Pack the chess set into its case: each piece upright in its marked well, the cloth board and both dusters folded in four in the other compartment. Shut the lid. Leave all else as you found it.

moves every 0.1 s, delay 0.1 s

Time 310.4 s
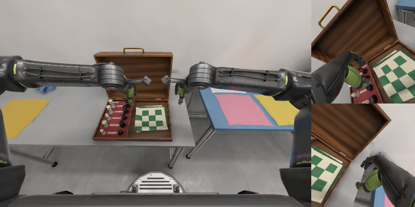C549 R528593344500600500499500600051t515514624i524580626m506580625r490541566l479539560e602543299 L469593344500600500501500400051t514486624i524420625m507420625r490460566l479461559e395531298 E500549

B500527500
B500531500
B500535500
B500539500
B500544500
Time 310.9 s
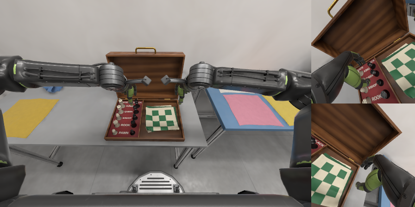C549 R528593344500600500500500600051t515514624i524580626m506580625r490541566l479539560e602543299 L469593344500600500501500400051t514486624i524420625m507420625r490460566l479461559e396531298 E500549

B500548500
B500552500
B500555500
B500558500
B500561500
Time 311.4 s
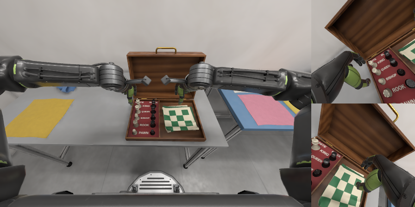C549 R528593344500600500500500600051t515514624i524580626m506580625r490541566l479539560e602543299 L470593344500600500501500400051t514486624i524420625m507420625r490460566l479461559e396531298 E500549

B500562500
B500565500
B500568500
B500570500
B500570500
